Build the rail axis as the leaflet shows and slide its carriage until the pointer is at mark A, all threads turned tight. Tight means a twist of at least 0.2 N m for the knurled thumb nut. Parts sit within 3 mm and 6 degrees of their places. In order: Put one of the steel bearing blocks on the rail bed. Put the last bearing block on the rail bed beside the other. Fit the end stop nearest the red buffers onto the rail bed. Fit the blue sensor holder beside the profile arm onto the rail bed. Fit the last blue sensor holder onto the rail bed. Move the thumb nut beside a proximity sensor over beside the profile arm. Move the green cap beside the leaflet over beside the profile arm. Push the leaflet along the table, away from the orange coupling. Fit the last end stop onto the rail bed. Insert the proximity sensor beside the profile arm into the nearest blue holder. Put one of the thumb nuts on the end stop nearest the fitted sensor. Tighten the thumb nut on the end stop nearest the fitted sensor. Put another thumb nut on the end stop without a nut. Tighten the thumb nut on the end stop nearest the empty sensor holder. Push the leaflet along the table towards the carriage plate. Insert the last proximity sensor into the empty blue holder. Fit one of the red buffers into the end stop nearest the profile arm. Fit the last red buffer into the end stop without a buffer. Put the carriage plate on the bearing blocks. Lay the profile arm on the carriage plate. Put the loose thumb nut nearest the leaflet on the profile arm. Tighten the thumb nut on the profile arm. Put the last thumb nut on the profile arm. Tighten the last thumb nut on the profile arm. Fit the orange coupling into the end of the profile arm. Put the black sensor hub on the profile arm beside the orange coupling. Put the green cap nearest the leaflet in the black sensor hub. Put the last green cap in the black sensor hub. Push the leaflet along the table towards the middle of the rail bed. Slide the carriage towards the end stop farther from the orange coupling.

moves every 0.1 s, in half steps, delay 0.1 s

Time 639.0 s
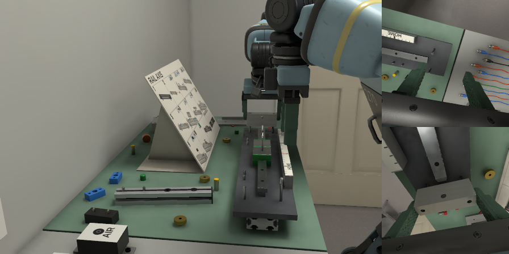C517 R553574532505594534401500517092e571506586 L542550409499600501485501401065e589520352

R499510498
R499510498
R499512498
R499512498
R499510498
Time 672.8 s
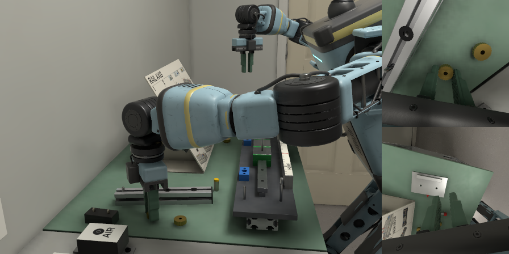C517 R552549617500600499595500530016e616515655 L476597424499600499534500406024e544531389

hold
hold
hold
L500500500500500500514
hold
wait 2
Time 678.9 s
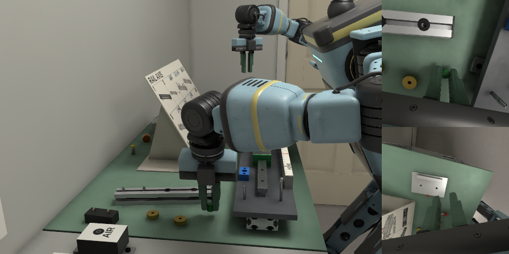C517 R552549617500600499595500530016e616515655 L507593425502598517599501483014e569529372

L500512500
L498510501
L498510501
L500512500
L500512500
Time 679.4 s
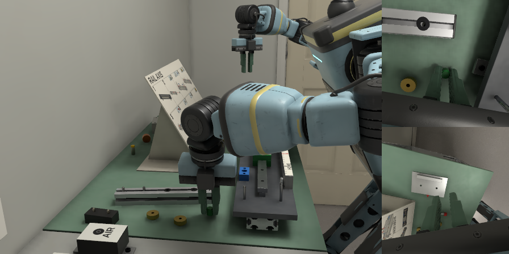C517 R552549617500600499595500530016e616515655 L507596425502598517599501483014e568530372

L500510500
L499506498
L500500500
hold
hold
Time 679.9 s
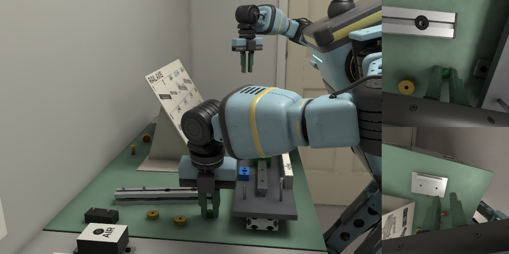C517 R552549617500600499595500530016e616515655 L507597425502598517599501483014e568530372

hold
hold
hold
L499500498500500500514
hold
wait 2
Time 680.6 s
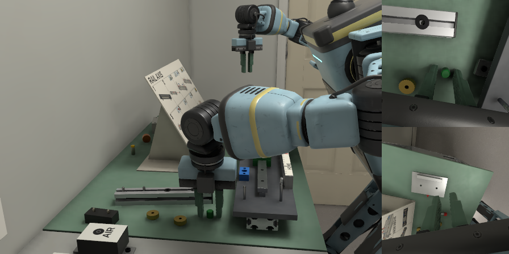C517 R552549617500600499595500530016e616515655 L507597425502598517599501483028e568530372

R491502497498502499484 L502492499
R471506488489508497500 L504470501498500501500
R443512475480516495500 L507442504496500501500
R413518465471524494500 L519416507492500500500
R391522455463530494500 L528396509490500501500
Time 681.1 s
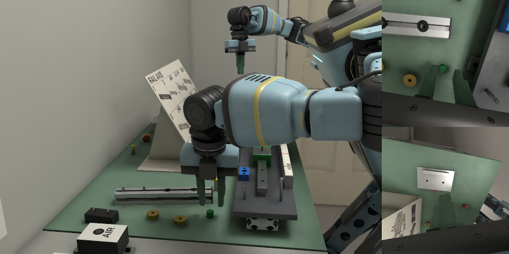C517 R543550613502599489598500522000e611514654 L508589425501599515599501484028e569529372

R380522452457532496500 L533388511488500501500
R377520451458532498500e422500475 L537386512486500502500e496490501
R380520452459532502500 L537388512485500500500
R389518457461530503500 L532402509487500500500e479472508
R414514469470522505500 L523424508490500501500e483472507
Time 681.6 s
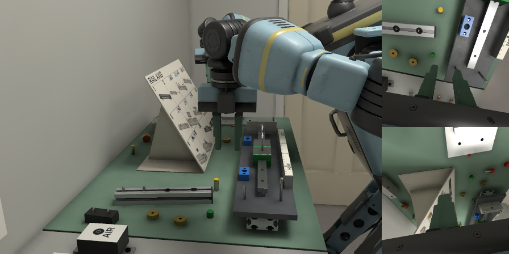C517 R512556600497588452600500493000e589513648 L517559428500600504599501484028e569525372

R444508479483514505500 L516452506494500500500e487482506
R476504490492508502500 L509480502
hold
R500500500 L500500500
hold
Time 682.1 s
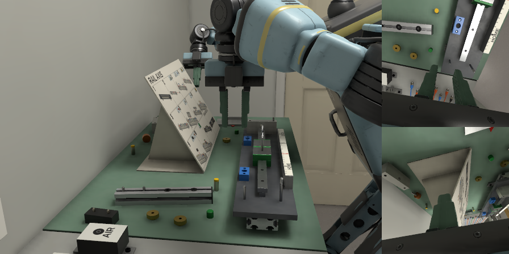C517 R502557596491582443599500484000e582516645 L520550429500600500599501484028e566520373

hold
R499500488
R495500476
R495500474
R496500478
R498500478498500501500
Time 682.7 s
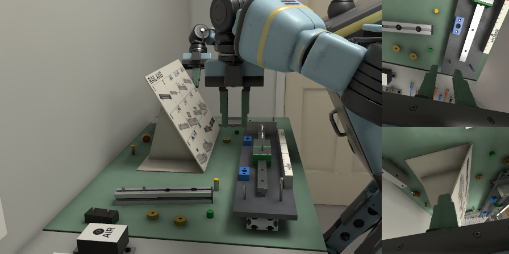C517 R501557592491582443599500484000e581516644 L520550429500600500599500484028e566520373

R496500474
R495500468
R494500464
R493500462
R493500462
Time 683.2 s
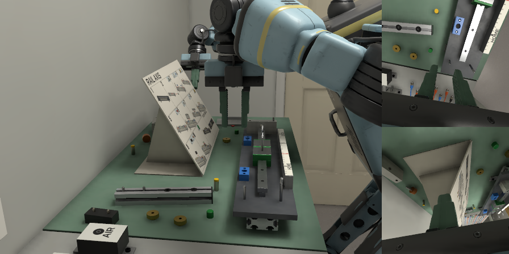C517 R500557585490581442599500484000e578516642 L520550429500600500599500484028e566520373

R494500464
R494500464
R493500462
R493500462
R494500466
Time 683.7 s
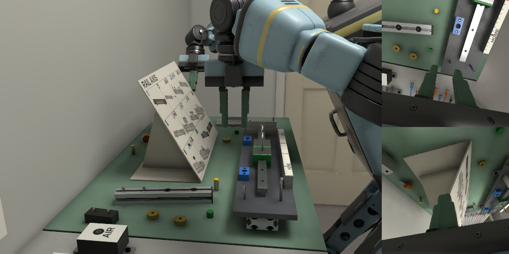C517 R498557575491581442599500484000e573515639 L520550429500600500599500484028e566520373

R497500476
R501500498
R503500518
R501500518
R500500508
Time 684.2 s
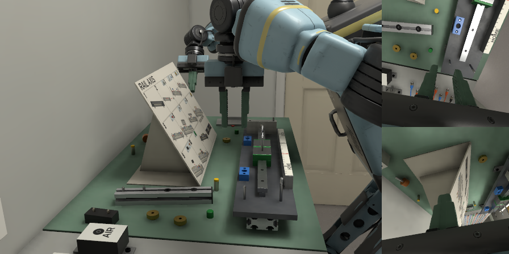C517 R498557571491581442599500484000e572515638 L520550429500600500599500484028e566520373

hold
hold
R501486512502496501500
R500476523506490500540
R493488525516478499540
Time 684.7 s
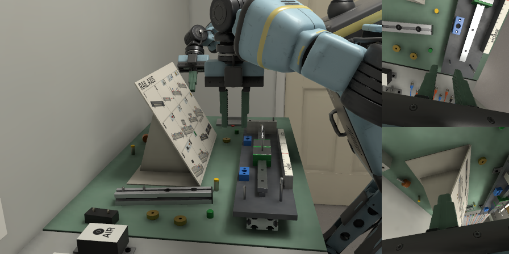C517 R498556573491582443599500485000e572515638 L520550429500600500599500484028e566520373

R485510521527462498540
R477528519536448502540e441480442
R468538520539440505540
R466538520541436511540
R465540523542434515540
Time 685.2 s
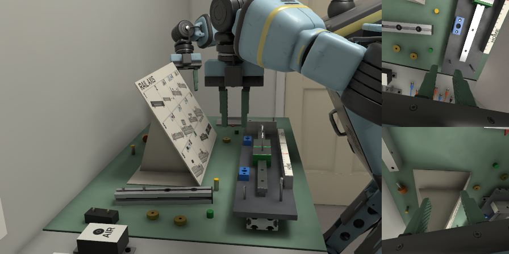C517 R493559579507593465597501523058e561511627 L520550429500600500599500484028e566520373

R461538522540434522536
R458538521536436525500
R458538519534436530500
R455538515529434533500
R454536514523434537500
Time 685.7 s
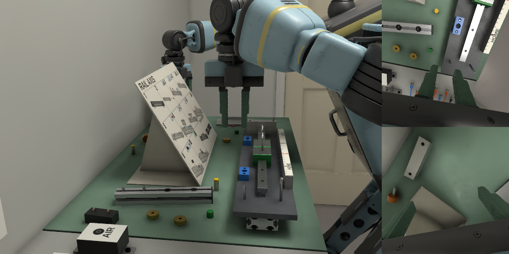C517 R482570585497600502567501575108e554511617 L520550429500600500599500484028e566520373

R453534512520436538500e518506526
R455532509514438540500
R458528506507440540500
R467520501503452532500
R477514500500468523500
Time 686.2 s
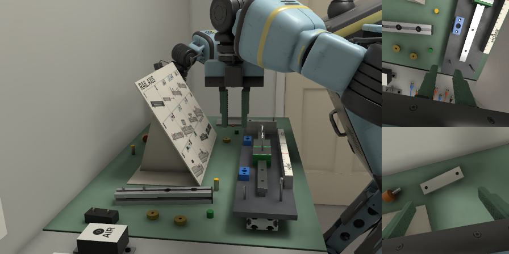C517 R470579588459591505513500599108e558515624 L520550429500600500599500484028e566520373

R487506500500484513500
hold
hold
hold
R492518500499500498500
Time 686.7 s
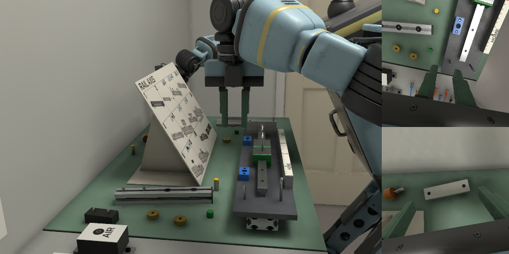C517 R467580588449586499498500600108e560517627 L520550429500600500599500484028e566520373

R482534503
R478540502
R480536502
R483532499
R487524500
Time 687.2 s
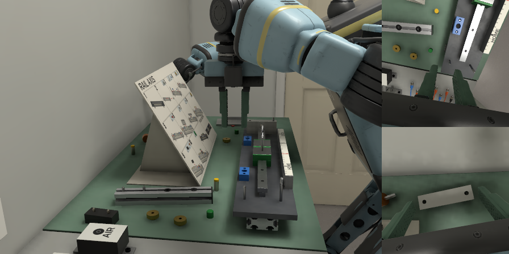C517 R463589588450587498498501600108e557522624 L520550429500600500599500484028e566520373

R492512500
hold
R500500500
R502500499500500500460
R500500500500500500460
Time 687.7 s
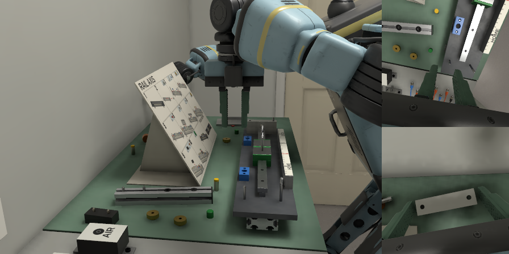C517 R461591588450587498498501600108e556524622 L520550429500600500599500484028e566520373

R500500500500500500460
R500500500500500500460
R500500500500500500490
R500500500500500500490
R500500500500500500490
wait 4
R521494500
R548488500
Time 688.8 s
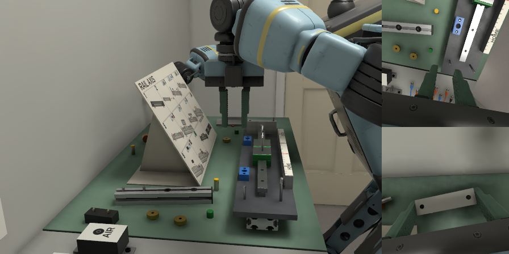C517 R462591588450587498498501600092e556524622 L520550429500600500599500484028e566520373

R578478502e547472553
R601472502e559466560
R613468500e568472561
R616468499e574480560
R618468499e577482555
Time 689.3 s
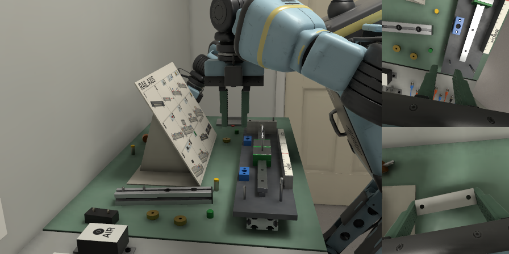C517 R486585589450586499498500600092e569518635 L520550429500600500599500484028e566520373

R613460496499496498500e577482548
R605444488499492498500e570480538
R594432479499486498500e563482529
R570412467500478500500e551470518
R548400459500474500500e531462507
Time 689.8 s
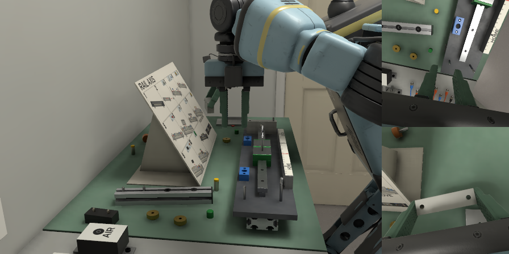C517 R514571586450587495490501600092e588513647 L520550429500600500599500484028e566520373

R530394454500470500500e513460496
R516386449500466500500e501456489
R511388445500464500500e491452482
R509390439500462500500e483454478
R513394431500456500500e478454473
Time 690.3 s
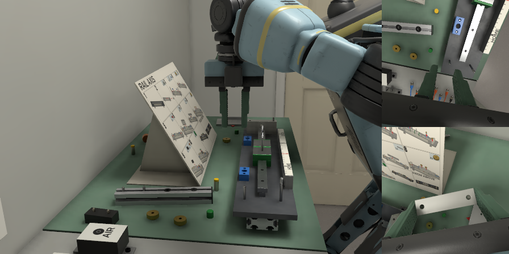C517 R521542572454587480461500592092e592502646 L520550429500600500599500484028e566520373

R515402425500452500500e472456469
R515416416500450500500
R512440413498450501500
R499484419498460501500
R485528429498474501500
